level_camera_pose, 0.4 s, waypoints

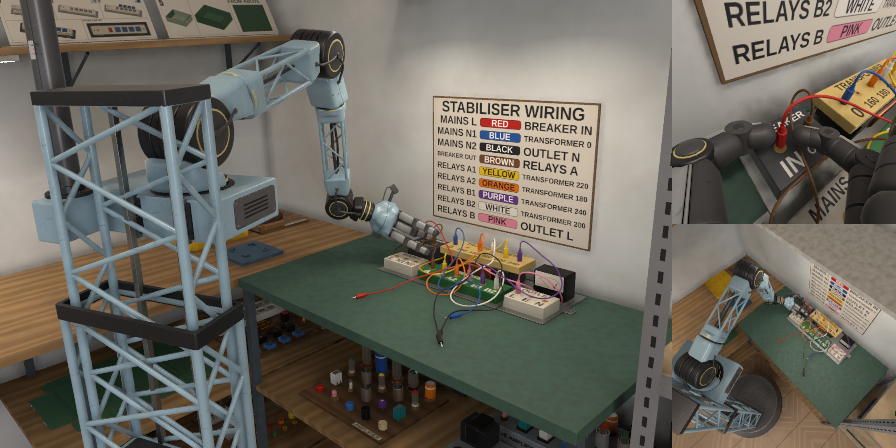R 242 576 1783, 92 39 4, 6 -3 -100, 16, tips 0 -21 158, 30 123 159, 0 19 160, -30 123 159. Camera 1505, -1 29 96, 100 5 0
R560644696592539504506497400016t500500500i500500500m500500500r500500500

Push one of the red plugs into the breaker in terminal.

R561644696592539504506497400006t500505500i500501499m500495500r500502498
